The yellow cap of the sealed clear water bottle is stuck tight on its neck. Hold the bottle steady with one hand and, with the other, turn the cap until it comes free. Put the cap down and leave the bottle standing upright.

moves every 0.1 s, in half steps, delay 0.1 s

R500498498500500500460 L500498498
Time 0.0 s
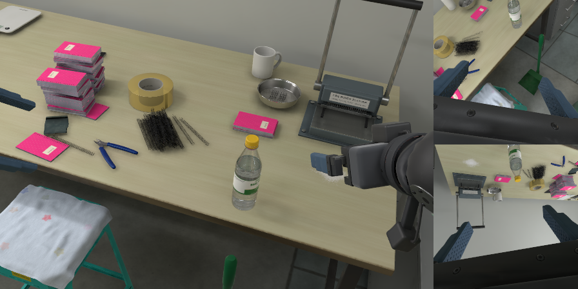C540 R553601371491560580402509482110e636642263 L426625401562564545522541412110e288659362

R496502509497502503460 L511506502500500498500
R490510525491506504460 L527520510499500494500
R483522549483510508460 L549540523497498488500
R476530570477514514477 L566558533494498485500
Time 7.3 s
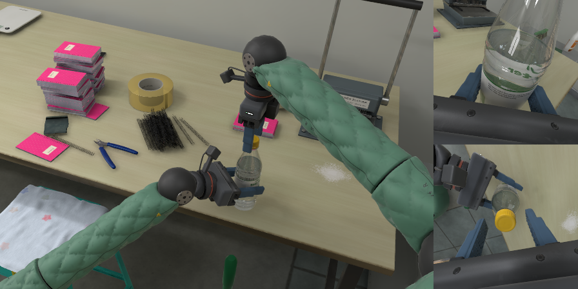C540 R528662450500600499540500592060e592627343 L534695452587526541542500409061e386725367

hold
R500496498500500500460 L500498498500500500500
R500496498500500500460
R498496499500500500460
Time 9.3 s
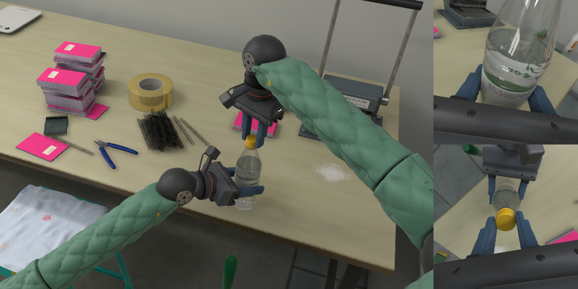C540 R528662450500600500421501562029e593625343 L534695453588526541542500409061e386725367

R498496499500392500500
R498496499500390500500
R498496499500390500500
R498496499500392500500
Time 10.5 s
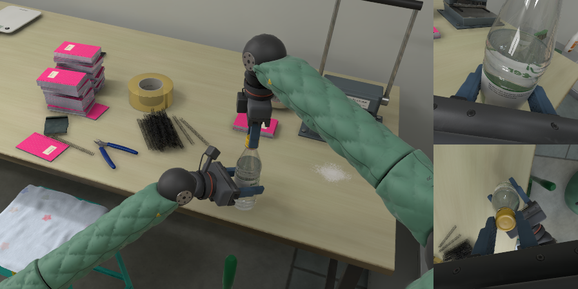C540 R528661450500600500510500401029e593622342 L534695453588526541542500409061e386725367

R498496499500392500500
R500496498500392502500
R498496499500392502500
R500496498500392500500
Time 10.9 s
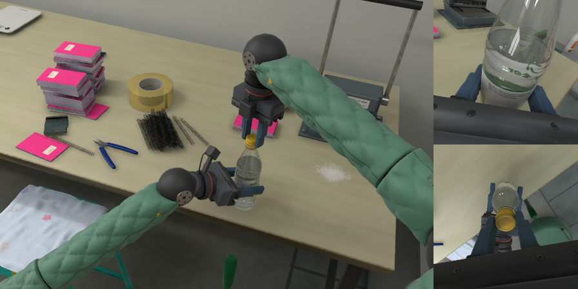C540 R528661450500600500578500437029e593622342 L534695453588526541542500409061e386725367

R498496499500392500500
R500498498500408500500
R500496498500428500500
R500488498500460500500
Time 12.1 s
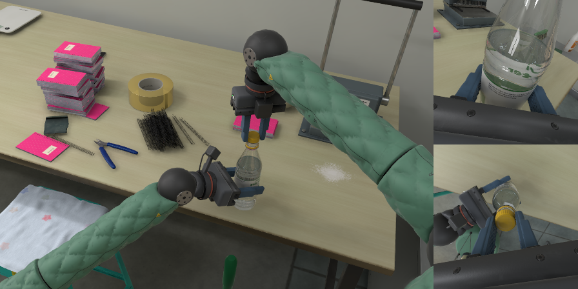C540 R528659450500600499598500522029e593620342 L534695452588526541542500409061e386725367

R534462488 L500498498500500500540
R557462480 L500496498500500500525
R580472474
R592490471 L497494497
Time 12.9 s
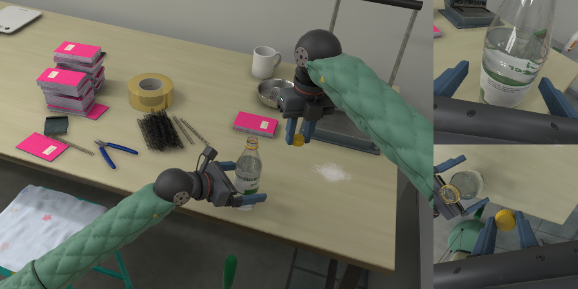C540 R554655442500600499597501522029e607619328 L531694451587526541542500409110e384726366

R534594488 L430478468
R520598491e504546493 L432476467
R511602495e500546498 L432478467e437498489
R503600497 L434478467e437496489
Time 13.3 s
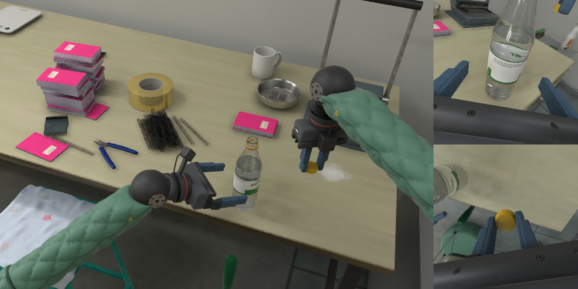C540 R563674439500600499598500522029e612628323 L518690445587526541542500409110e372727363

R500602498 L435478469
R500604498 L440480472
R500590498 L455486478
R500578498502500500500 L471490484
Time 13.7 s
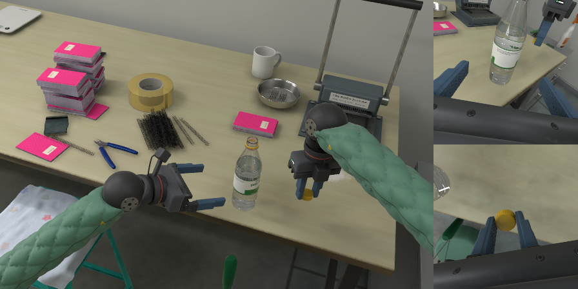C540 R564696439500600499598500522029e612637321 L505686439587526541542500409110e359727360

R498562499 L484492492
R498548499
R498534499
R500520498
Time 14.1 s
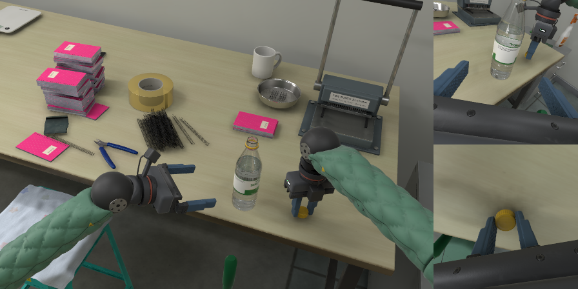C540 R564710439500600500597500522029e611643321 L501685437588526541542500409110e355727358

R500506498
hold
R498502499
hold
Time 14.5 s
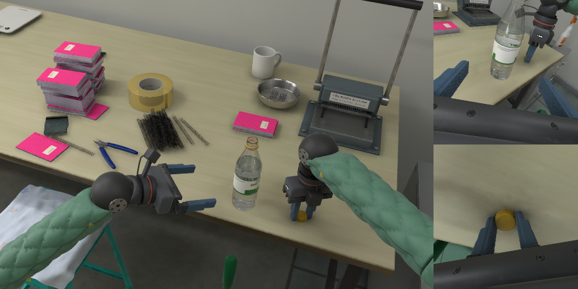C540 R564713439500600500597500522029e610645321 L501685437588526541542500409110e355727358

hold
hold
R500502498500500500530
hold
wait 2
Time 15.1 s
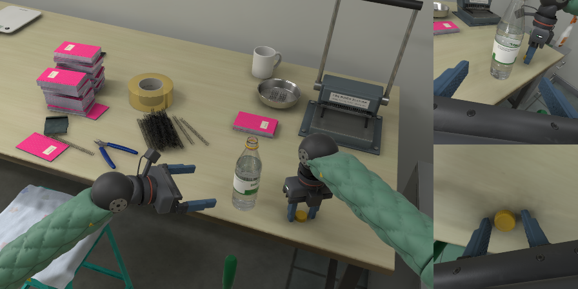C540 R564713439500600500598500522058e610645321 L501686437588526541542500409110e355727358

R498490499
R498478499
R500458498506500499500
R501442498514500497500
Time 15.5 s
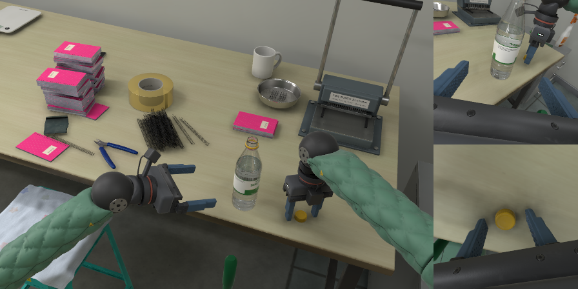C540 R564711439500600500597500522059e610644321 L501686437588526541542500409110e355727358

R503432497521500495500
R507426494529500491500
R510424491533500490500
R512422489533500490500
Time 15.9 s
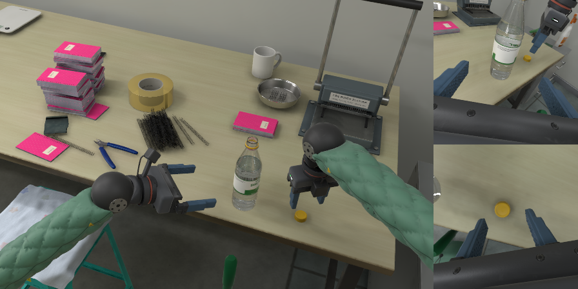C540 R565697438505598517597491521059e615639315 L501685437588526541542500409110e355727358

R513424485531500492500
R516426480531500492500
R518434479529500491500
R512450481521500493500
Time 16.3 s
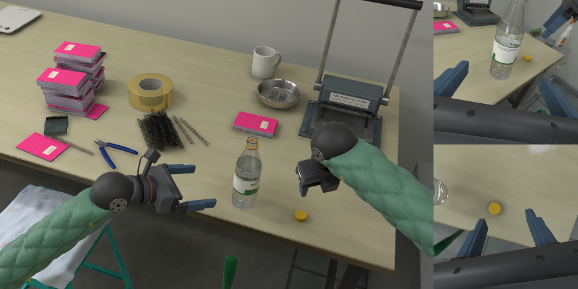C540 R568682435511592539596480518059e623634304 L502685437588526541542500409110e355727358

R505472488512500497500
R501486496506500499500
L498498500
hold
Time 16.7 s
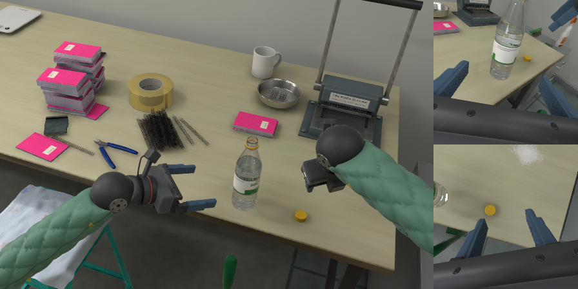C540 R570677433514588546596476516059e626633299 L502685437588526541542500409110e355727358

hold
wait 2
R498498499
hold
hold
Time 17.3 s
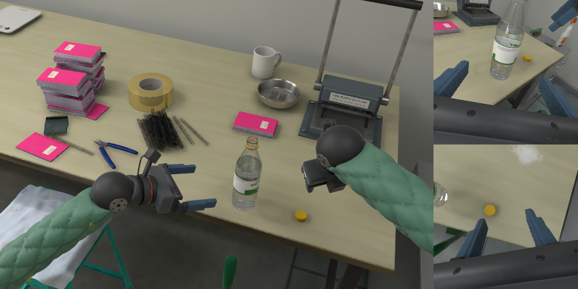C540 R570677433514588546596477516059e626633298 L502685437588526541542500409110e355727358

hold
hold
hold
hold
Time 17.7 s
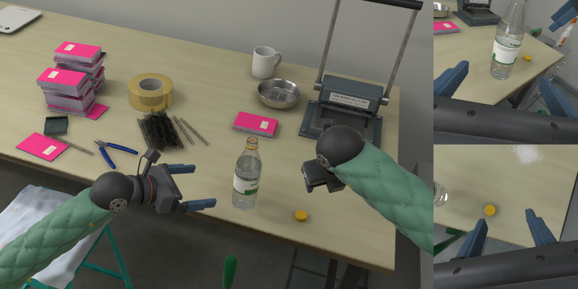C540 R570678433514588546596477516059e626633298 L501685437588526541542500409110e355727358

hold
hold
hold
hold
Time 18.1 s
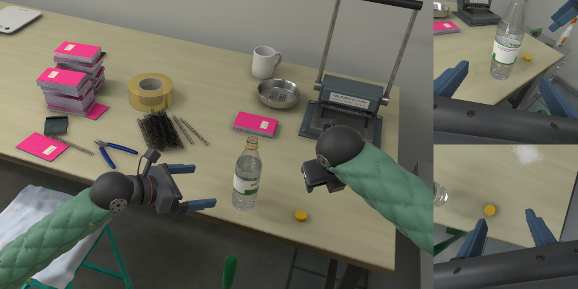C540 R570678433514588546596477516059e626633298 L501685437588526541542500409110e355727358

done
